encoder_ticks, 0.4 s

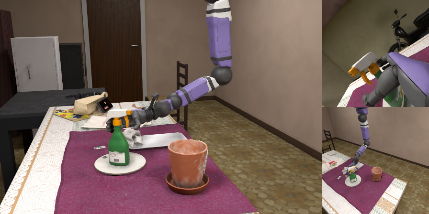R joints 37 -14 87 -26 9 72, 446 -130 171, 88 43 -19, 45 -89 8, 93, tips 14 -7 121, 21 102 119, 4 102 122, -13 100 119, -27 96 101. Torso joints 404. Base. Camera 1233 679 536, -76 -60 -25, -62 79 -1
2473,1888,3038,1747,2151,2868,93,14,-7,121,21,102,119,4,102,122,-13,100,119,-27,96,101,404,0,0,2048

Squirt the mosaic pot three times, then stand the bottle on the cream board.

2542,1876,3045,1678,2146,2846,90,15,-5,121,21,99,120,4,101,123,-13,101,119,-28,98,101,404,0,0,2048
